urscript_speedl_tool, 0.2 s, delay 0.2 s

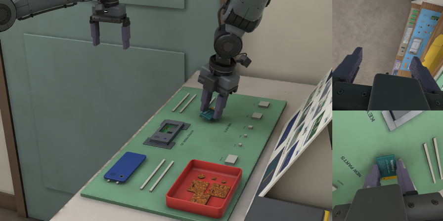R 110 623 1299, -17 98 14, -75 -22 63, 33. L -182 535 1612, 0 100 0, 93 0 -37, 94. Base. Camera 661, -1 43 90, 100 2 0

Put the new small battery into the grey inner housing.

speedl(in_tool([0.068, 0.016, -0.009, 0.10, -0.05, 1.41]), a=5) # right
rq_move(171) # right
speedl(in_tool([0.000, 0.000, 0.000, 0.00, 0.00, 0.00]), a=5) # left
rq_move(0) # left
set_base([0.000, 0.000, 0.00])
